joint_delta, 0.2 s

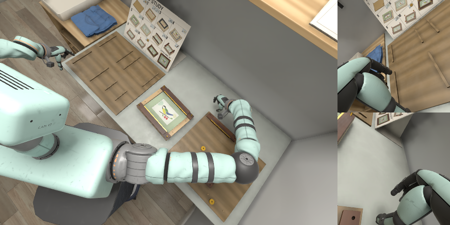R joints 31 97 -51 85 144 -40 -42, 454 -525 91, 0 1 -100, 90 44 1, 26, tips 13 12 105, 13 66 106, 6 37 62. L joints 81 94 -86 130 70 -54 76, 449 287 160, 0 0 -100, -98 18 0, 60, tips 13 10 103, 13 -89 104, 5 -36 62. Torso joints 248. Base. Camera 43 -287 871, 36 1 -93, 24 -97 8

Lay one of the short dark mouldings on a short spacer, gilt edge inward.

R481573445586384662676501t500500500i500500500m500500500 L500499500499500500500501t501500500i500500500m500500500 B500500500
